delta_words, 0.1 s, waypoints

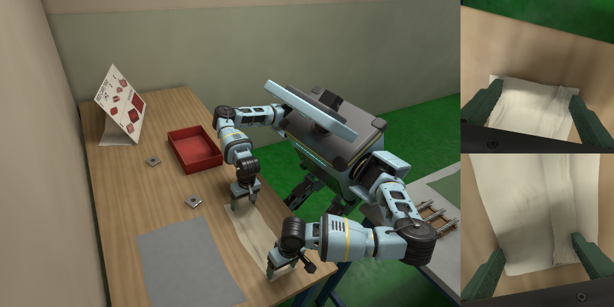R 108 872 744, 1 100 0, -89 1 -45, 85. L 227 872 466, 1 100 0, -89 1 -45, 85. Base. Camera 1688, 4 63 77, 100 -6 0

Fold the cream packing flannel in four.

R right 3 up 12 away 2 tipright 1 close 11 L right 5 up 12 away 2 tipright 1 close 12 B500500500
